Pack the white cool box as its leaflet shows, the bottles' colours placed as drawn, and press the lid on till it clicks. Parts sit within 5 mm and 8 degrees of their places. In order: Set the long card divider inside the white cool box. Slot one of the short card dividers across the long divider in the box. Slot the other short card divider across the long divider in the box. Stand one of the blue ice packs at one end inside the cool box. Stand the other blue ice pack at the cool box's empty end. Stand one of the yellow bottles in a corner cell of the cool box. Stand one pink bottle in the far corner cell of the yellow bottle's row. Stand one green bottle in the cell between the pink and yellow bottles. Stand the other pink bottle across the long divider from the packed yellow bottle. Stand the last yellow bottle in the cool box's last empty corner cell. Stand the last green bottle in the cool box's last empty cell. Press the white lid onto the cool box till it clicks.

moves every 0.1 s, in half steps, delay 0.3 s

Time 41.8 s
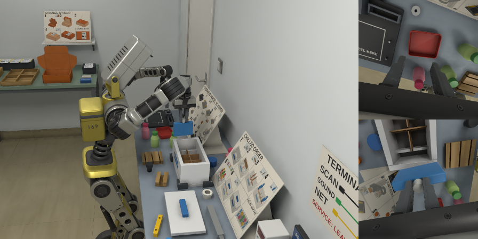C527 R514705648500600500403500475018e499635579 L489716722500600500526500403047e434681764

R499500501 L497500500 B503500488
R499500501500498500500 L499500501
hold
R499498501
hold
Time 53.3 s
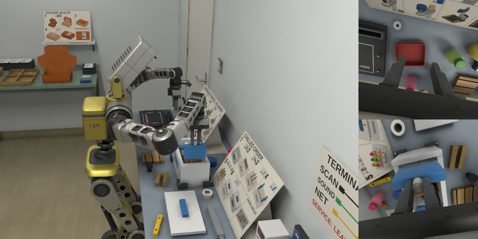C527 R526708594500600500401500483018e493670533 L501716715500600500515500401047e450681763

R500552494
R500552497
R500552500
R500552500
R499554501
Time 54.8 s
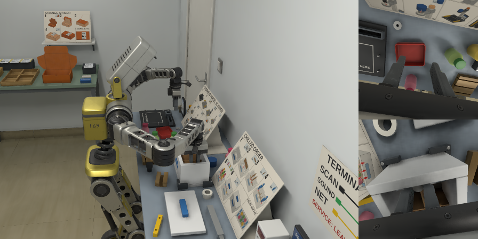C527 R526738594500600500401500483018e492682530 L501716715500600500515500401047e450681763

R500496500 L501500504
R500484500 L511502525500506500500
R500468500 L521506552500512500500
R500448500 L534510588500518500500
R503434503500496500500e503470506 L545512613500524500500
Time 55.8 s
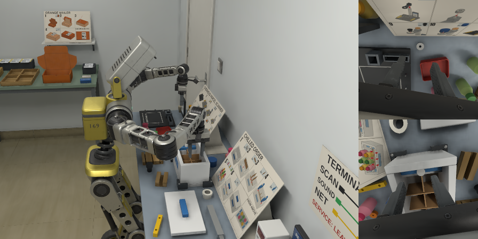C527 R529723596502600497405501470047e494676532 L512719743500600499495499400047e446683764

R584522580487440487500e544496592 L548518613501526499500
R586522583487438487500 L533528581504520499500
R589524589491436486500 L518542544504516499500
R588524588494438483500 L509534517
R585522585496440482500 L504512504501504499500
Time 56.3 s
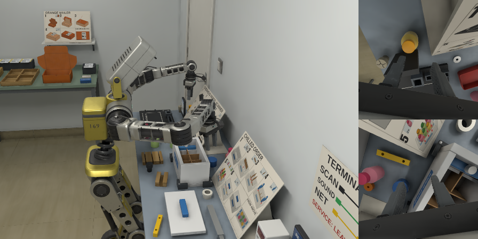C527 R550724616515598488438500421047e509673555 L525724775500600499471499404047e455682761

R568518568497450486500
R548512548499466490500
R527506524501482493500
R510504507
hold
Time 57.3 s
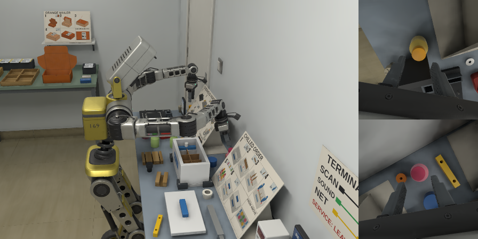C527 R573730639534594497491501400047e515677580 L527729778500600500466500406047e458684759

R514540497 L500542500
R511532500 L500534500
R507516501 L500520500
hold
hold
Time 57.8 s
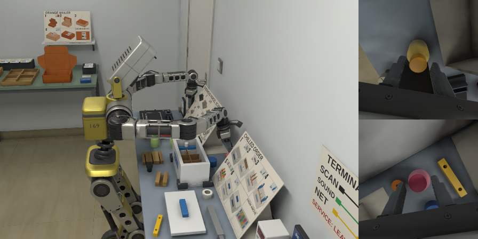C527 R577741638534594497491500400047e515682582 L527741778500600500466500406047e458688759

R499500499
hold
R500500500500500500460 L500500500500498500460
R500500500500500500460 L500500500500498500460
R500500500500500500469 L500500500500500500462
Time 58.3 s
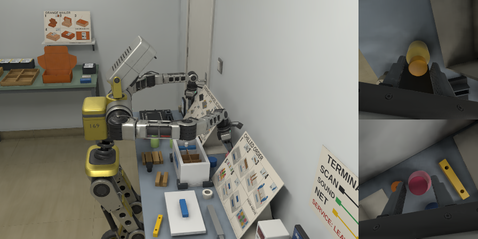C527 R577742638534594497491500400047e515683583 L527742778500600500466500406047e458689759

hold
R500498500 L500498500
R500486500 L500486500
R500470500 L500468500
R500448500 L500448500
R500430500 L500430500
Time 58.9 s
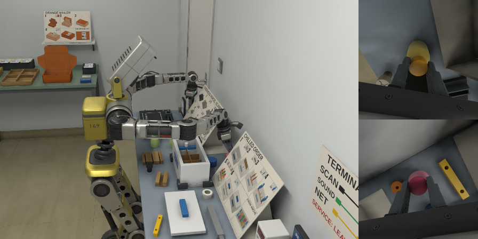C527 R577742638534594497491500400031e515683583 L527742778500600500466500406030e458689759

R500408500500504500500 L500402500500494500500
R497390494500510500500 L500378500500488500500
R484386479500512500500 L499366499500486500500e521438484
R467400459500514500500 L500364494500486500500
R448436431500514500500 L496368479500484500500
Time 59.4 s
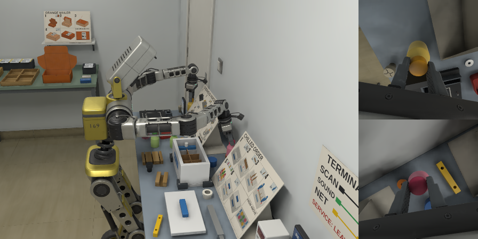C527 R577727638534594496490500401031e515676583 L527726778500600500468500405030e459683759

R433472411500512500500 L494378458500482500500e508430477
R425494403501512501500 L489406424500480500500e479434493
R421500398500512503500 L481438391500480500500e463448506
R419502400499512501500 L474478373500482500500e458470514
R419502400499512501500 L474500364499484501500e465470507
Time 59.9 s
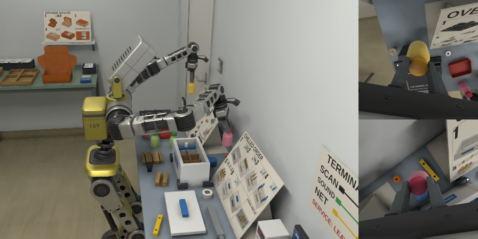C527 R567706625534594493478500402031e511665568 L527691774500600500482500402030e464666754

R421502398499512501500 L474512361499486501500e475470500
R419502397500512503500 L477512361497486500500e493476493
R419502397500510503500 L483512361497484500500e513482484
R421502398500510500500 L490512360497484500500e530480473
R423502401500512500500 L501512357499486501500e545476460
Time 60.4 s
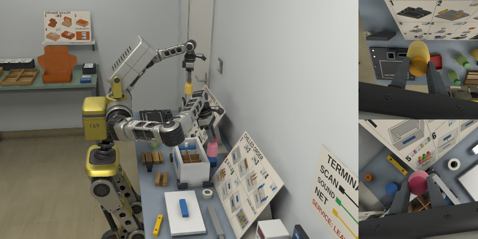C527 R545705598533594489468500405031e498666539 L520684741500600501498501400030e455655755

R426502407499512501500 L511510359499486501500e556474446
R442502428500508503500 L524512360499486499500e564474433
R460502452500506503500 L532512363499486499500e568478421
R480500475 L537512364497486500500e568482409
R493502490 L539512364497484500500e565486401
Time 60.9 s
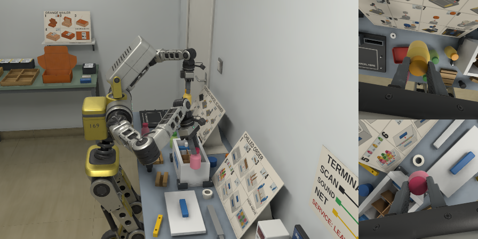C527 R524705571532594486458500409031e474673518 L519687703499600501513501401030e463648746

L541512366499484499500e559492392
L538512371499486499500e551500390
L530510397499490499500e535504408
L521506428499494499500
L513504462
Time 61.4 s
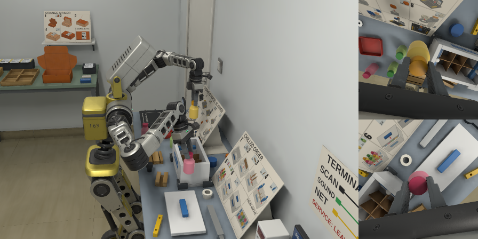C527 R519706564530594485456500410031e467676514 L528690667499600501527501404030e481644720

hold
hold
hold
B496500497
B485500485
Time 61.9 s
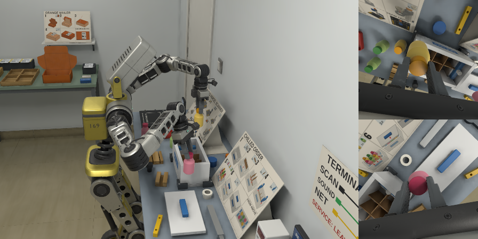C527 R519706564530594485456500410031e467676514 L532692650500600500532500405030e486645705

B469501469
L493494496 B457502457
R492496497500500497500 L492494494 B454502455
B461501462
B476500477
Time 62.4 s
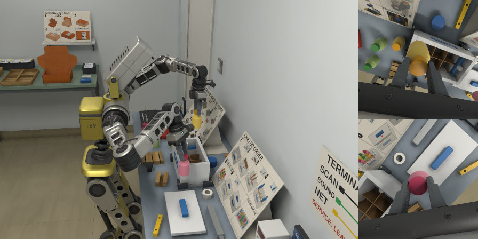C527 R510706560529594483452499412031e455676511 L528692645499600500528500404030e483645701

L507502504
R508500503
L506502503499498501500
hold
hold
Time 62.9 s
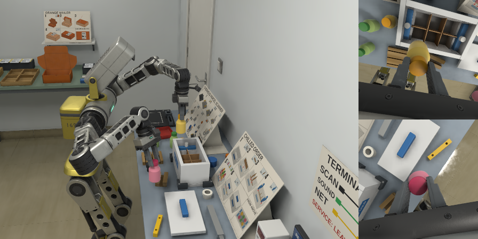C527 R482706548529594480442500418031e423676506 L509691630500600500517500401030e473645692

hold
hold
L514514503
L531530506
L551548508
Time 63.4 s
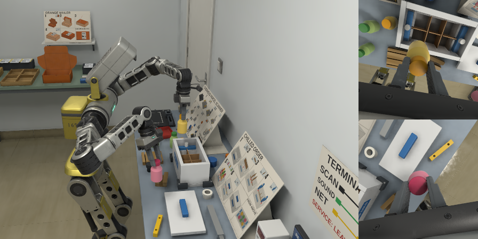C527 R484706548528594480442500418031e425676506 L511692631500600500518500402030e473645692

L562556511500502500500
L552548510
L535534507
L518516504
hold
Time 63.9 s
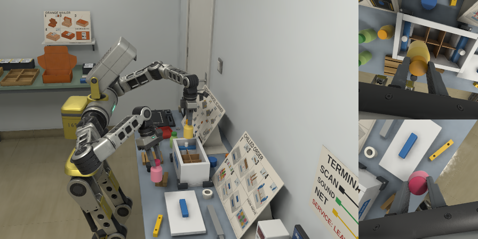C527 R484706548528594480442500418031e425676506 L521701633499600500517500402030e477652690

hold
hold
L500514500
L501530499
L501546499e504514504
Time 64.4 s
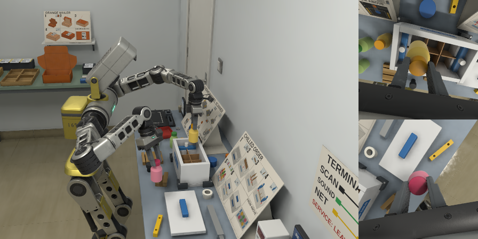C527 R484706548528594480442500418031e425676506 L526706634500600500517500401030e479655688

L503552500e504518507
L503554500e506522506
L501554501e507522504
L501558501
L500562500499500499500
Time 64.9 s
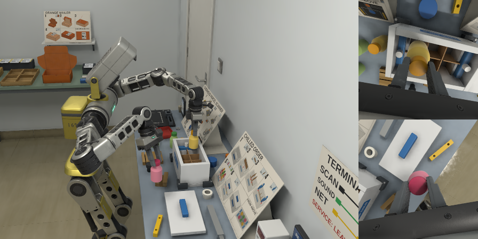C527 R484706548528594480442500418031e425676506 L526716633500600500517500401030e480658689

L499564499
L499560501
L499546501
L500530500
hold
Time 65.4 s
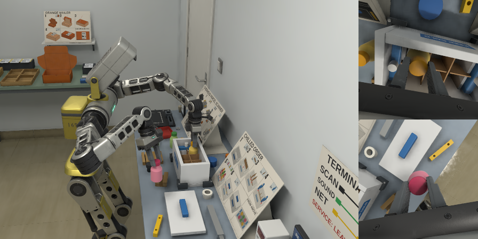C527 R484706548528594480442500418031e425676506 L526733633500600499517499401030e482666690

L500502500
hold
L500500500
L500500500500500500515
hold
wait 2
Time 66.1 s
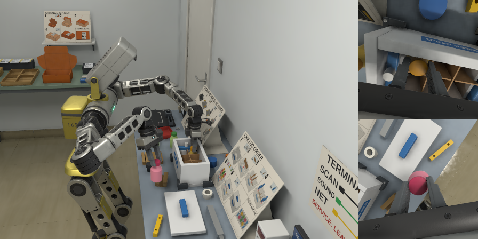C527 R484706548528594480442500418031e425676506 L526738633500600499517499401030e483670690

R503500503500498500500 L500498500
R517498523500492500500 L500484500e497486497
R537498545500482500500 L500468500
R561498575500472500500 L500448500
R578498597500464500500 L497434503500508500500
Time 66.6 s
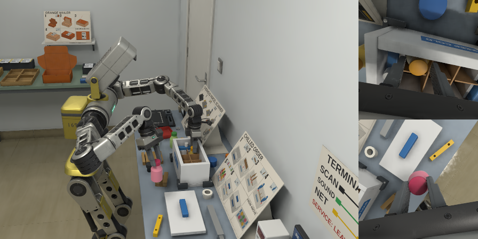C527 R485706549528594481443500418031e425676506 L526738633500600499517499401045e483670690

R586498609500458500500 L490430513500540494500
R588498610500456497500e595474563 L477438525500574489500e486458551
R585496607500458497500e585478568 L458468548499590487500e480468588
R582496605501460499500e578484572 L439500567497592489500e473486615
R582498605501460499500 L428516578494594489500
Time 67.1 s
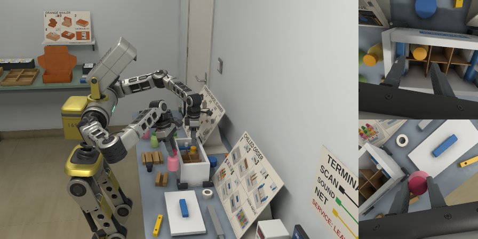C527 R504706572532594490471500404031e447670516 L525723635503600499497499400045e481663692

R584498603500460497500 L421518579491596489500
R569496586500466497500 L418520579489598492500
R548498562500476500500 L417520581489600494500e432540619
R526498531501488499500 L415520579487600496500e422544609
R510498510 L412520579487598499500e418544593
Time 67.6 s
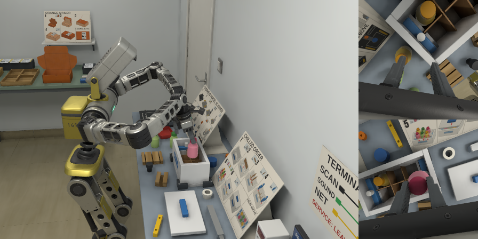C527 R526705600534594502508500400031e468666536 L507723654510599487420500440045e473660723

L414518581487596501500e417542578
L415518579487594504500e419540564
L432516565489578506500e439528541
L451512547493556507500
L475506525497530506500
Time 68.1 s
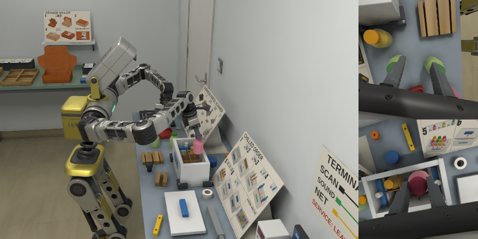C527 R531705606534594506516500401031e473666544 L484728676494596472404501526045e452672751

L490502510
hold
L500500500500500500500
hold
hold
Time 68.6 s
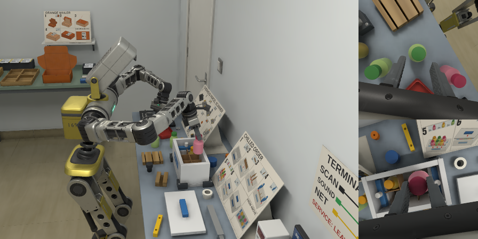C527 R531705606534594506516500401031e473666544 L475730684480594472419500558045e442676757

R500512500499498501500 L499514496
R500528500 L493528490
R500544500 L491540486
R501552501 L490544484
R503554500 L490542487
R503552500 L493534490
R501556499 L496520493
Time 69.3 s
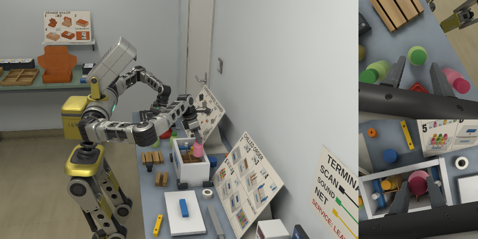C527 R531711606534594505517500401031e473669543 L474735683480594472419500558045e443678757

R500564500 L499508499
R500564500
R500562500
R499550499
R497534500
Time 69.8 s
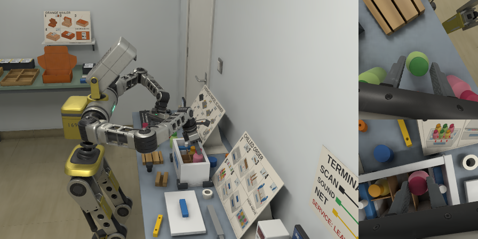C527 R532726606534594505517500401031e474676542 L473742680480594472419500558045e445680756

R499516501
hold
hold
hold
hold
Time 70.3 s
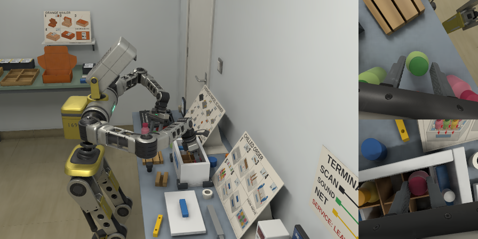C527 R531738606534594505517500401031e474682542 L473742680480594472419500558045e445680756

R500500500500500500515 L500500500501500501460
L500500500501500501460
L500500500500500500463
hold
R500498500 L500498500
R500486500 L500488500
R501470499 L500472500
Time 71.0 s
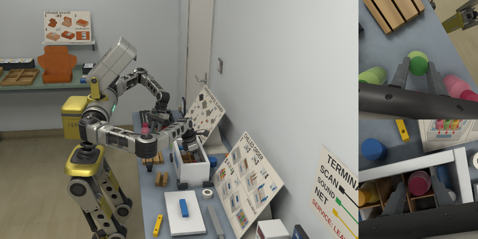C527 R531738606534594505517500401046e474682542 L473742680480594472419500558031e445680756

R499452499 L499454499
R497436497 L500436500501498499500
R480432489 L501412499500476500500e483470506
R456440476 L506390497500450500500e473464510
R426474458 L518384482500430500500e487456499
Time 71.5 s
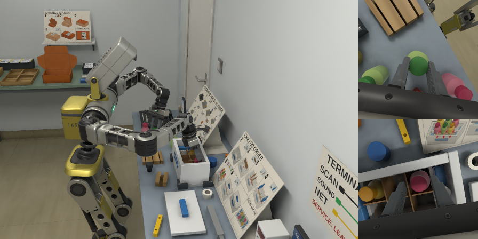C527 R531730606534594505517500401046e474679542 L473735680480594472419500558031e445679756

R405510442e442500425 L535394462500418500500
R397532437e431508420 L559428435499416501500
R397534439 L579464415499420501500
R415530452 L588490404500426500500
R441520466500500503500 L590498401500428500500
